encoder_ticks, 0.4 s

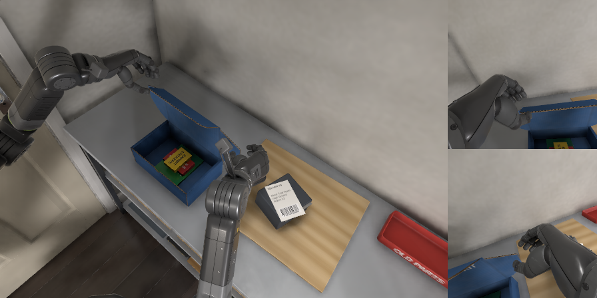R joints 61 14 -26 86 23 -71 78, 697 -86 221, 40 68 -62, 86 -51 0, 32, tips 15 23 124, 21 70 126, 4 70 126, -13 71 122, -27 73 109. L joints 74 31 -31 95 36 -83 54, 652 199 319, 42 -33 -84, -90 -28 -34, 32, tips 15 -23 124, 21 -70 126, 4 -70 125, -13 -71 121, -28 -72 109. Torso joints 237. Base. Camera 311 -314 856, 46 35 -81, 65 -76 4
2741,2202,1752,3029,2314,1238,2939,32,15,23,124,21,70,126,4,70,126,-13,71,122,-27,73,109,2893,2404,1699,3133,2452,1107,2657,32,15,-23,124,21,-70,126,4,-70,125,-13,-71,121,-28,-72,109,237,0,0,2048

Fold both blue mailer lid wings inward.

2738,2190,1746,3015,2302,1252,2942,32,15,23,124,21,71,126,4,70,126,-13,71,122,-27,73,109,2823,2434,1805,3056,2532,1177,2683,32,15,-23,124,22,-71,126,4,-70,125,-13,-71,121,-28,-72,109,237,0,0,2048
